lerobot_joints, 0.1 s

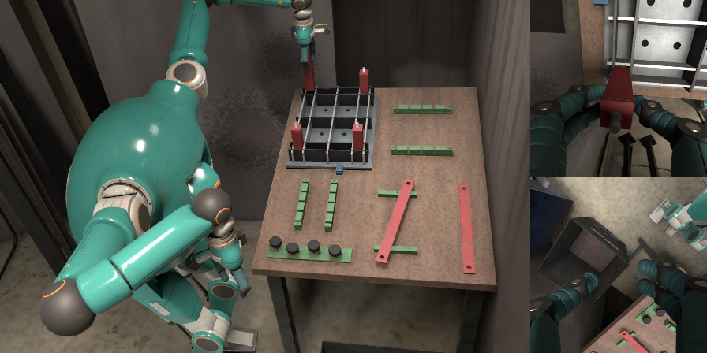R joints 26 111 17 131 -61 92 99, 310 -322 258, 0 0 -100, -68 73 0, 39, tips 0 -29 146, 12 27 147, -12 27 147. L joints 97 123 -90 100 -76 80 -92, 331 599 180, -1 6 -100, 1 -100 -6, 22, tips 0 19 145, 12 -20 147, -12 -20 146. Torso joints 434. Base. Camera 651 -1001 1267, -23 68 -69, 97 18 -14
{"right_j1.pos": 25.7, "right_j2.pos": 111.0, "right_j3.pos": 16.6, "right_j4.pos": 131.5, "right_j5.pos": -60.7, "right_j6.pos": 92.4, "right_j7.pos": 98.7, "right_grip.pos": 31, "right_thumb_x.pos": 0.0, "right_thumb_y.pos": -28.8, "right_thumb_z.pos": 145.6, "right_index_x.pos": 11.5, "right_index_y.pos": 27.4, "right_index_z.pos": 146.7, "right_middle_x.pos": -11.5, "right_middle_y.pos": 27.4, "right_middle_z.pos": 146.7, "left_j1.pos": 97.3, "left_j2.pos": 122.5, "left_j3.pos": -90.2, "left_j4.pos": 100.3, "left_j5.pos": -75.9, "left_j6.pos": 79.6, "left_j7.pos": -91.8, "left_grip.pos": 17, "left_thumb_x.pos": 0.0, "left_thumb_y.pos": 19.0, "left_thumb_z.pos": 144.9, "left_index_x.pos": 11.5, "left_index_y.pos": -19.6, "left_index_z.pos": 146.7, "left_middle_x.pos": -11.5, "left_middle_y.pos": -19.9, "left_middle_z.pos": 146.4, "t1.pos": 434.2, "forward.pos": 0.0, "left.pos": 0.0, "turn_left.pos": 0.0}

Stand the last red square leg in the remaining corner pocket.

{"right_j1.pos": 25.7, "right_j2.pos": 110.8, "right_j3.pos": 16.6, "right_j4.pos": 131.5, "right_j5.pos": -60.8, "right_j6.pos": 92.5, "right_j7.pos": 98.8, "right_grip.pos": 31, "right_thumb_x.pos": 0.0, "right_thumb_y.pos": -29.2, "right_thumb_z.pos": 145.8, "right_index_x.pos": 11.5, "right_index_y.pos": 27.7, "right_index_z.pos": 146.8, "right_middle_x.pos": -11.5, "right_middle_y.pos": 27.7, "right_middle_z.pos": 146.8, "left_j1.pos": 97.2, "left_j2.pos": 122.5, "left_j3.pos": -90.2, "left_j4.pos": 100.5, "left_j5.pos": -76.0, "left_j6.pos": 79.4, "left_j7.pos": -91.5, "left_grip.pos": 5, "left_thumb_x.pos": 0.0, "left_thumb_y.pos": -12.8, "left_thumb_z.pos": 126.7, "left_index_x.pos": 11.5, "left_index_y.pos": 7.0, "left_index_z.pos": 134.1, "left_middle_x.pos": -11.5, "left_middle_y.pos": 8.0, "left_middle_z.pos": 134.5, "t1.pos": 434.3, "forward.pos": 0.0, "left.pos": 0.0, "turn_left.pos": 0.0}
